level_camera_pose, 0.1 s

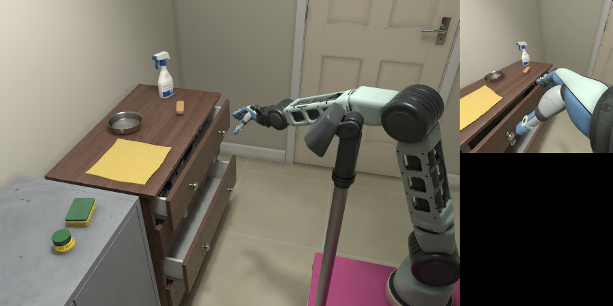R 5 755 1238, -77 64 6, 0 -10 100, 81, tips 13 -10 103, 18 89 104, 3 90 105, -11 90 102, -24 88 86. Camera 1759, -1 58 81, 100 2 0
R501689559423564506500490600081t500500500i500500500m500500500r500500500l500500500

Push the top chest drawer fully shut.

R500702566422562507502492600081
